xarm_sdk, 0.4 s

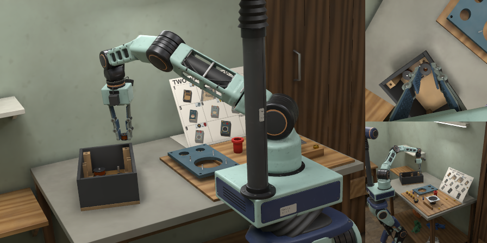R 626 248 162, 7 -7 -100, -60 -80 1, 28. Base. Camera -1165 812 796, 87 -39 -31, -43 -90 -7
arm.set_servo_cartesian([625.9, 248.0, 161.6, 179.2, -5.3, -37.1])
arm.set_gripper_position(171)
base.move(0.0, 0.0, 0.0)

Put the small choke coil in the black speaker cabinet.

arm.set_servo_cartesian([630.6, 283.5, 147.7, 179.6, -5.2, -37.1])
arm.set_gripper_position(101)
base.move(0.0, -0.1, 0.0)
